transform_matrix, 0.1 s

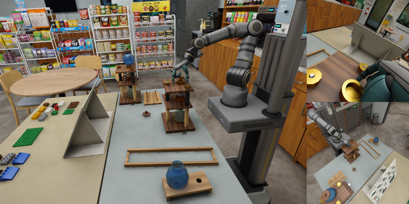R 378 -8 265, 0 33 -94, 100 -1 0, 40, tips 13 3 104, 13 75 105, 5 37 61. Base. Camera 602 885 615, -7 -89 -46, -99 11 -5
matrix: 0.013 1.000 0.003 0.378 0.943 -0.013 0.332 -0.008 0.332 -0.001 -0.943 0.265; gripper: 0.040; thumb: 0.013 0.003 0.104; index: 0.013 0.075 0.105; middle: 0.005 0.037 0.061
base: 0.000 0.000 0.000

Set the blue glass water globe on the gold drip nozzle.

matrix: 0.013 1.000 0.003 0.377 0.943 -0.013 0.332 -0.008 0.332 -0.001 -0.943 0.278
